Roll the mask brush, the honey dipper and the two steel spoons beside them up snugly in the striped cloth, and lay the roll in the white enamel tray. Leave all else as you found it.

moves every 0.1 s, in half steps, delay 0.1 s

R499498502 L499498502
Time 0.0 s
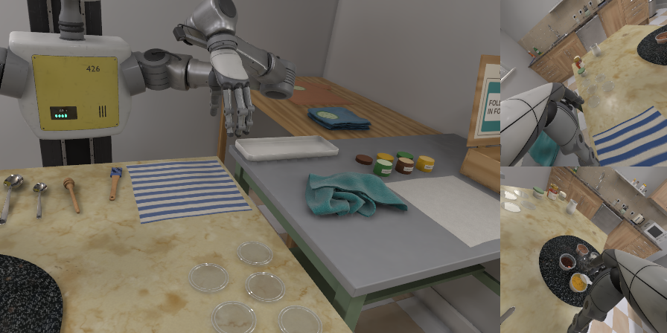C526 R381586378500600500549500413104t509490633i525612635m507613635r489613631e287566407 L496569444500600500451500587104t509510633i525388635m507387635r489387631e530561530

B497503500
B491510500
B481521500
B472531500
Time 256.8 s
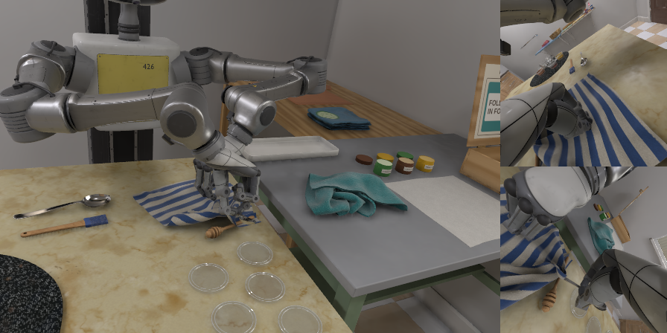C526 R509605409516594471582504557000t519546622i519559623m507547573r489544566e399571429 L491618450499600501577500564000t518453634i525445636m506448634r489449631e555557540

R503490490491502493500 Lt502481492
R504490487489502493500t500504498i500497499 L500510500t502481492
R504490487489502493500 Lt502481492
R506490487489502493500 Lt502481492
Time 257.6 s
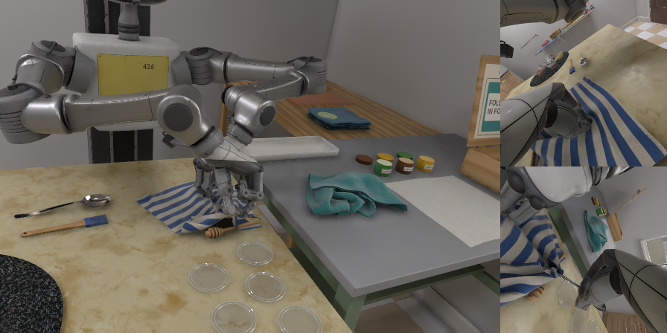C526 R512602404524588459584503555000t519546622i519559624m507547573r489544566e397572429 L491618450499600501577500564000t518453634i524445636m506448633r489449631e555557540

R506488487490504491500 Lt502481492
R506488487490504491500 Lt502481492
R504488487488502492500 Lt502481492
R506488487488502492500 Lt502481492
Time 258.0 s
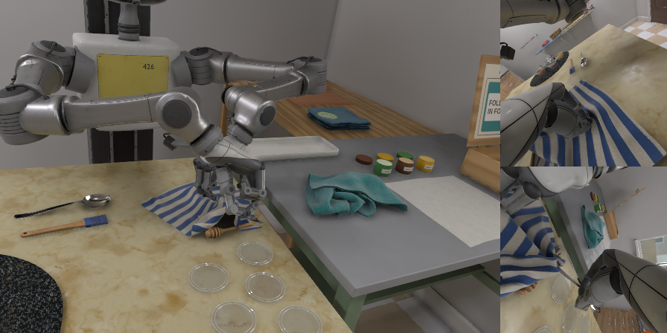C526 R514599401527583452585502552000t519545623i519559624m507547573r489544566e396572428 L491618450499600501577500564000t518453634i524445636m506448633r489449631e555557540

R506488487489502493500t500506497i501495498 Lt502481492
Rt500505498i501494497m500500499r500501499 Lt502481492
Rt500505498i501493497m500501498r500501498 Lt502481492
Rt500506498i501492496m500501498r500501498 Lt502481492
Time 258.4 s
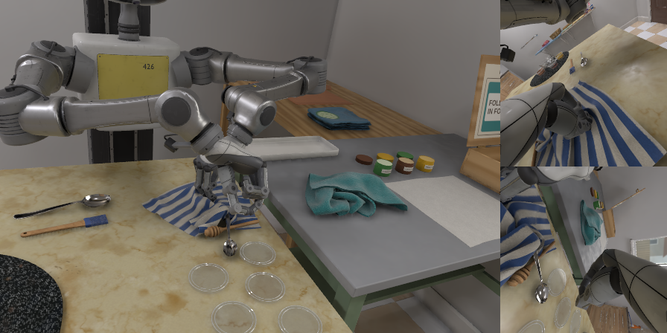C526 R515598398530579447586502551000t519547621i519558624m507547573r489545565e396573428 L491618450499600501577500564000t518453634i524445636m506448633r489449631e555557540

Rt501507498i502492496m500501498r500501498 Lt502481492
Rt501508497i502491495m500500498r500501498 Lt502481492
Rt501509496m500500498r500501498 Lt502481492
Rt501506498i501493497m500500497r500501497 Lt502481492
R500500500t500501500i500498499m500501498 Lt502481492
Rt500500499m500500501r500499501 Lt502481492
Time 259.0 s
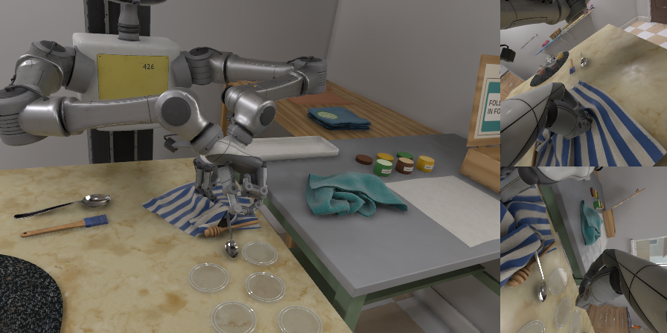C526 R515598398530579446586502551000t519547621i520558624m507548569r489547561e396573428 L491618450499600501577500564000t518453634i524445636m506448633r489449631e555557540

Rt500500499m500499503r500498503 Lt502481492
Rt500501499i500498498m500499504r500498504 Lt502481492
Ri500498499 Lt502481492
R495504505512504503500t500501500i500500499m500500502r500500502 Lt502481492
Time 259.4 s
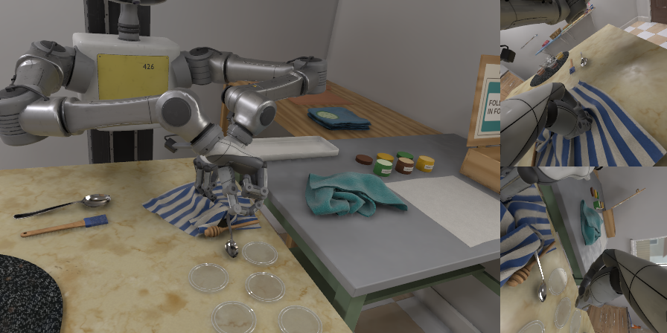C526 R515598398530579447586502551000t519545621i519558624m507547571r489545563e396573428 L491618450499600501577500564000t518453634i524445636m506448633r489449631e555557540

R488512515530510510500t499495500i500504500m500500502r500499504 Lt502481492
R483520522545516519500t498488500i499509500m500500502r500499506 Lt502481492
R482522528550516520500t498487501i499510501m500498505r500499506 Lt502481492
R482522526550516520500m500498505 Lt502481492
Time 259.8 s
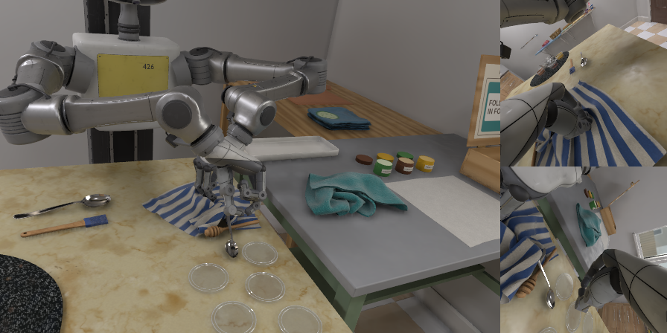C526 R513601401521589460589499546000t518541622i519563623m507547573r489544568e398572429 L491618450499600501577500564000t518453634i524445636m506448633r489449631e555557540

R482522520547516519500i499503500m500500506 Lt502481492
R488522515541516517500t500499500 Lt502481492
R491522510533516515500 Lt502481492
R495516509522512512500 Lt502481492
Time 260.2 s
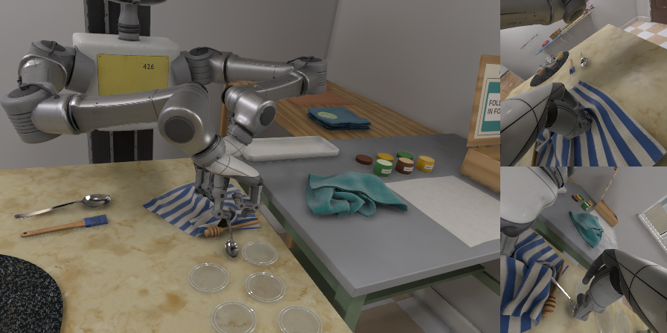C526 R509606407506599490594498535010t517532622i518570624m507546580r489544571e403571431 L491618450499600501577500564000t518453634i524445636m506448633r489449631e555557540

R497508503511506507500 Lt502481492
Lt502481492
Lt502481492
Lt502481492
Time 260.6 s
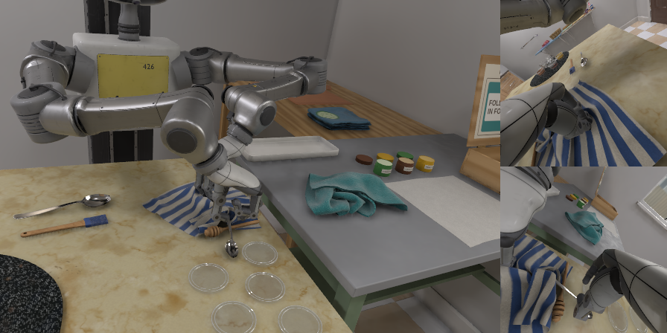C526 R508608408500600501595500530010t517532622i518570624m507547580r489544571e406572432 L491618450499600501577500564000t518453634i524445636m506448633r489449631e555557540

Lt502481492
Lt502481492
R498510499500502500500t500503500i500497500e502498501 Lt502481492
R501532498500506500500t501505500i501496500 Lt502481492
R501544498500506500500i501496500 Lt502481492
R500542500500504500500t501505500i501495500 Lt502481492
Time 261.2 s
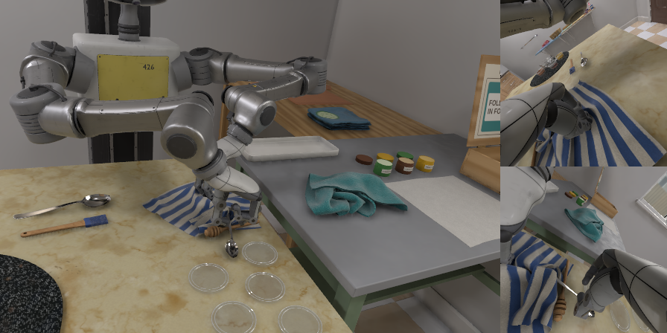C526 R509613408499600501596500527006t517535622i518567624m507547580r489544571e406572432 L491618450499600501577500564000t518453634i524445636m506448633r489449631e555557540

R499528502t501505500i500496500 Lt502481492
R498520501t501505500i500496500 Lt502481492
R498510501t501505500i500495500 Lt502481492
Rt501505500 Lt502481492
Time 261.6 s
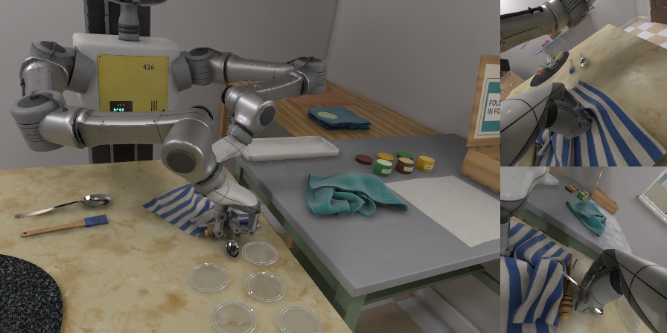C526 R509618408499600500596500526000t518541622i519563624m507547580r489544571e405576432 L491618450499600501577500564000t518453634i524445636m506448633r489449631e555557540

R498500499t500501500i500500499 Lt502481492
R498500499t500503498i501496497m500500499r500500499 Lt502481492
Rt501507497i502492496m500500497r500500497 Lt502481492
Rt501509496i502490495m500500496 Lt502481492
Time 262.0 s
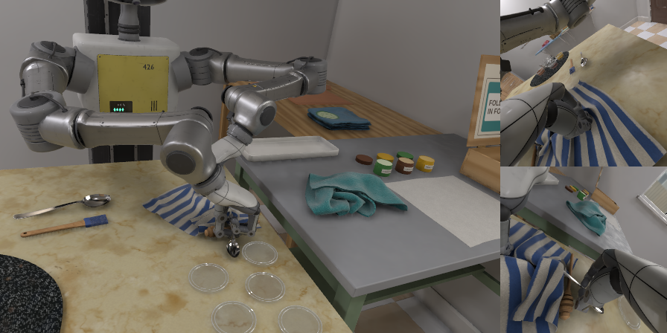C526 R509619408500600500596500526000t518543622i519561623m507547580r489544571e405576432 L491618450499600501577500564000t518453634i524445636m506448633r489449631e555557540

Rt500509497i501491496r500500497 L499512502t502481492
Rt501509497m500500497r500500497 Lt502481492
Rt500509497m500500497r500500497 Lt502481492
R498496499t500508497m500500497r500500497 Lt502481492
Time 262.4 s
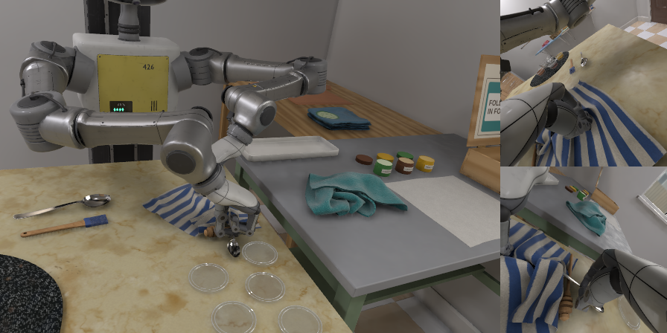C526 R509618408500600500596500526000t519544622i519559623m507547576r489544567e405576432 L491618450499600500577500564000t518452634i524445636m506448633r489449631e555557540

R499488498t500508497m500500497r500501497 Lt502481492
R498480493500502500500t500506497i501494497m500500497r500501497 Lt502481492
R497478489500506500500t500502499i500498499m500500497 Lt502481492
R496478484500510500500t500502499m500501499r500501500 Lt502481492
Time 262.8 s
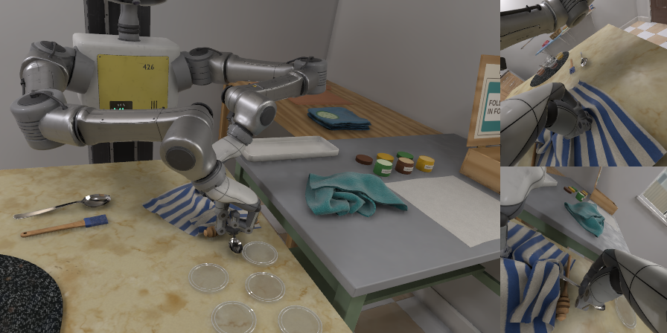C526 R509616407500600501597500525000t519545621i520558622m507547572r489545563e406575432 L491618450499600501577500564000t518452634i524445636m506448633r489449631e555557540

R495482480500514500500 Lt502481492
R491482479498518499500t500503499i500498500m500500502r500500502 L499510502t502481492
R487484478498524499500 Lt502481492
R485484477501528498500 Lt502481492
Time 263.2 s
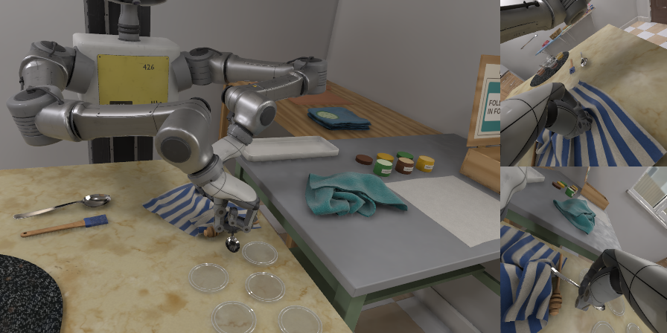C526 R508612403500600500599500514000t519545622i520558623m507547572r489545564e405573432 L491618450499600501577500564000t518452634i524445636m506448633r489449631e555557540

R484486477501530498500 Lt502481492
R484488481500524500500 Lt502481492
R490494491500512500500 Lt502481492
R496498499500504500500 L499512502t502481492
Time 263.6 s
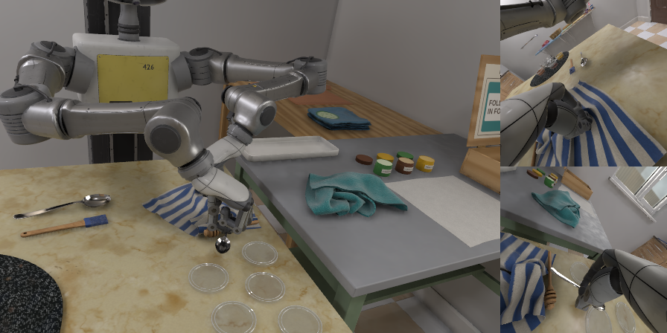C526 R505610398500600501600500496000t519545622i519558623m507547572r489545564e399572429 L491618450499600501577500564000t518453634i524445636m506448633r489449631e555557540

Lt502481492
Lt502481492
R483492495500508500500 L501496504t502481492
R450480484500522500500e449488482 L505468505t502481492
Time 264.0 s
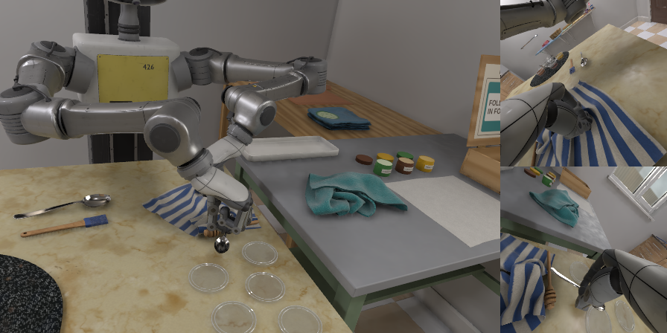C526 R505610398500600500600500495000t519545622i519558623m507547572r489545564e399572429 L491618450499600500577500564000t518452634i524445636m506448633r489449631e555557540

R423472479500532500500 L509442511t502481492
R411470484500536500500 L514430518501496498500t502481492
R411480490500538500500 L527436530501490498500t502481492
R411490492500538500500 L541446538502484499500t502481492e511466551
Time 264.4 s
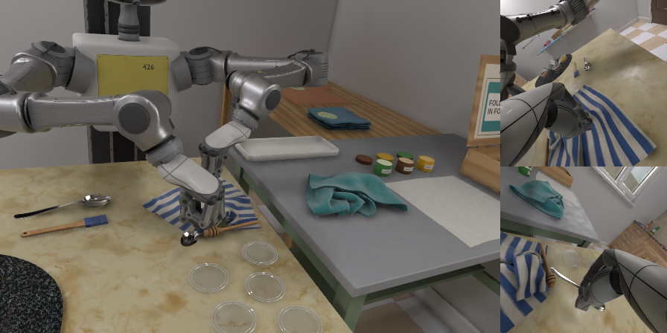C526 R492605395500600500597500476000t519545622i519558623m507547572r489545564e384570425 L494609452500600501576499565000t518453634i524445636m506448633r489449631e556552543

R410498496500538500500 L551452547502478499500t501491497i499507497m500499500r500496500e512466563
R407500499502536501500 L555454550502476499500t501491497e511468572
R406502501501536502500 L556456553502476499500t501492497i499506497
R407502499501538502500 L556456553502476499500t501497499i500502499m500498501
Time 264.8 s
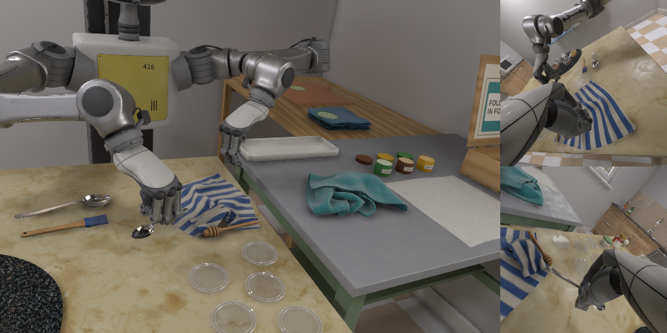C526 R471604394501600500585499448000t519545622i519558623m507547572r489545564e365570423 L505597462501600502565498576000t518453634i525445636m506447634r489446631e558545557

R407502497501538502500 L556456553503476497500t500500499i500500499m500497501
R407500497502538501500 L556456553505476497500
R407500499500538500500 L555458550505476497500
R407502499499538502500 L553462548503476497500t501496499m500500501
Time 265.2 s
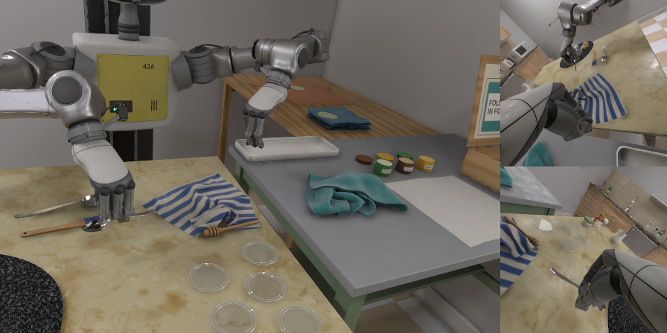C526 R452605393501600500568499426000t519545622i519558623m507547572r489545564e348570425 L517588473501600504550496586000t517456634i525446636m506445634r489445631e559540573

R413512499501532502500 L551468541502476499500
R428526497501524502500 L546474536504472499500t501496499m500501500
R449540496501516502500e466508511 L542480530504470499500
R470552496 L540482528505470497500t501497499e492486531
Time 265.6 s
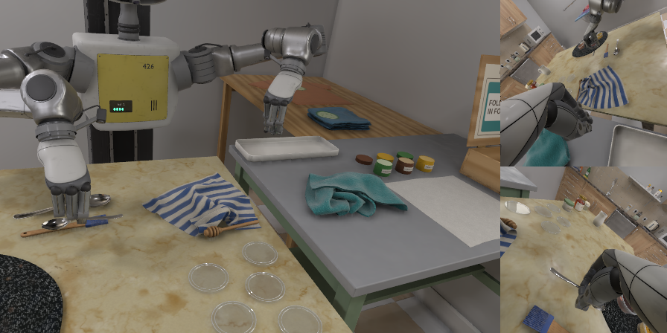C526 R435609393500600500551500414000t519545622i519558623m507547572r489545564e335570428 L527582481501600507533493594000t518456634i525446635m506445635r489445631e558538585

R486548498 L540484528503470497500
R494538500 L538484527502470499500t501497498i501499500
R498522501t500504498m499500501r500500501 L529488523502478499500
L515492512502488499500
